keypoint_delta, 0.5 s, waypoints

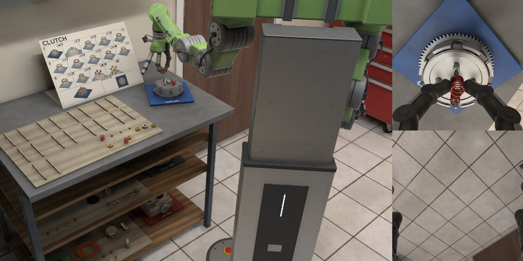R 633 890 1520, 0 100 0, -100 0 6, 126, tips 18 -74 147, 18 74 147, -18 74 147, -18 -74 147. L -136 854 1789, 0 100 0, 53 0 85, 126, tips 18 102 129, 18 -104 128, -18 -13 147, -18 14 148. Base. Camera 976, 2 55 83, 100 -3 0

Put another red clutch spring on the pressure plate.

R500500500 L499500498500499502500500502t500500501i500499498m500512495r500487495 B500500500
